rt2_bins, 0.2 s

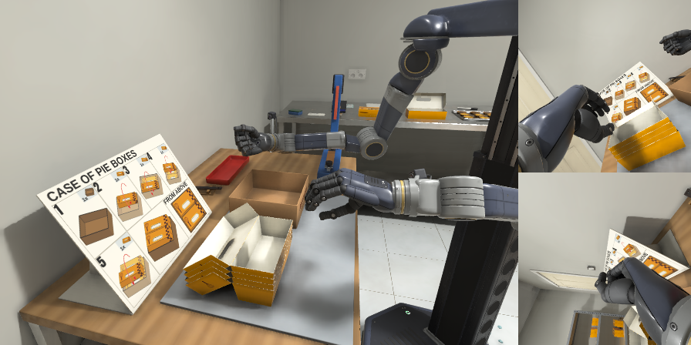R 603 -358 271, 50 71 50, 86 -45 -23, 0, tips 35 65 102, 20 42 64, 6 40 64, -10 37 59, -22 37 55. L 590 34 212, 55 -48 -68, -51 45 -73, 22, tips 15 -28 124, 21 -66 126, 4 -65 125, -12 -66 122, -28 -68 109. Base. Camera 904 471 514, -36 -85 -39, -92 40 -2

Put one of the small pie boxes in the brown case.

0 128 128 128 128 128 128 255 128 128 128 128 128 128 128 128 128 128 128 128 128 128 128 128 128 128 128 128 128 196 128 128 128 128 128 128 128 128 128 128 128 128 128 128 128 127 112 133
